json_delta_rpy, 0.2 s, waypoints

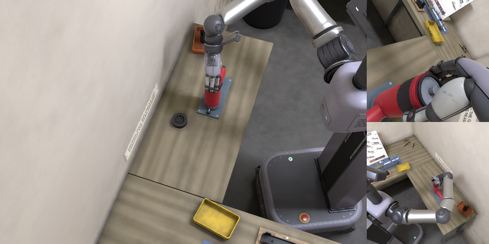R 461 -183 166, -1 -1 -100, 18 98 -1, 65, tips 13 1 105, 17 78 105, 3 78 105, -11 79 102. Camera 627 664 1480, -3 -47 -88, -99 11 -3

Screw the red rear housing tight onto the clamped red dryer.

{"arm": {"position": {"x": 1.1, "y": -0.5, "z": 0.3}, "rotation": {"roll": 0.4, "pitch": -0.4, "yaw": 31.5}, "thumb": {"thumb_x": -0.3, "thumb_y": -0.1, "thumb_z": 0.0}, "index": {"index_x": 0.8, "index_y": 0.2, "index_z": 0.0}, "middle": {"middle_x": 0.0, "middle_y": 0.0, "middle_z": -0.1}, "ring": {"ring_x": 0.0, "ring_y": 0.2, "ring_z": 0.0}}}
